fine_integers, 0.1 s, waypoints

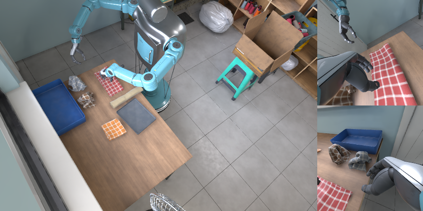R 562 -223 110, -26 64 -73, 94 1 -33, 30, tips 15 24 125, 21 69 125, 4 70 125. L 479 5 81, -8 9 -99, -35 93 11, 42, tips 15 -19 124, 21 -75 125, 4 -75 125. Base. Camera 932 908 1505, -39 -31 -87, -78 61 13
56247,-22263,11012,-17987,-16016,-3221,2996,1489,2436,12454,2131,6896,12523,414,6967,12503,47865,499,8103,5518,-30266,-1526,4160,1502,-1854,12418,2113,-7504,12524,416,-7523,12521,0,0,0

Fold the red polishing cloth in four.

56820,-23380,10785,-17599,-15625,-4313,3046,1505,2388,12453,2127,6968,12521,417,6975,12500,46826,-959,7075,2748,-30970,-711,4182,1514,-1827,12419,2110,-7511,12521,419,-7530,12517,51,33,1
